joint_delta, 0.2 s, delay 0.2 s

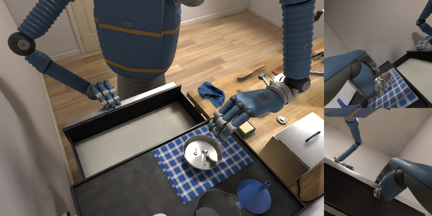R joints 66 21 33 99 -93 100 -36, 461 35 101, 60 79 -9, 5 7 100, 15, tips 26 54 198, 37 94 199, 7 95 200, -22 93 193. L joints 134 35 -39 100 -100 84 20, 564 537 242, 42 -39 -82, -53 63 -57, 58, tips 26 -34 198, 37 -118 200, 7 -116 199, -22 -116 194. Torso joints 346. Camera 1052 416 878, -63 -15 -76, -27 96 3

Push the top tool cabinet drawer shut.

R487418558364557475578486t501539485i499486496m500493498r500495498 L569488426499458541545502t500501500i500500500m500499500r500498500
